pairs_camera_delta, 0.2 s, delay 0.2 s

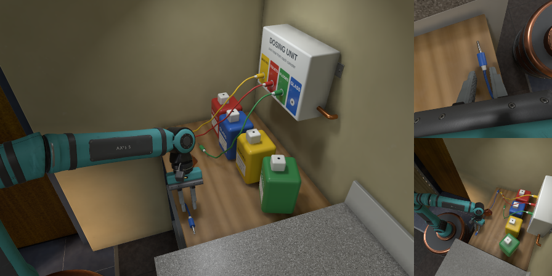R -60 225 917, 13 97 18, -97 17 -18, 25. Camera 1630, -2 -79 -61

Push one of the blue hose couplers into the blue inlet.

position x=+0 y=+24 z=+13 rotation rx=-0.1 ry=-1.4 rz=-1.0 grip=+3
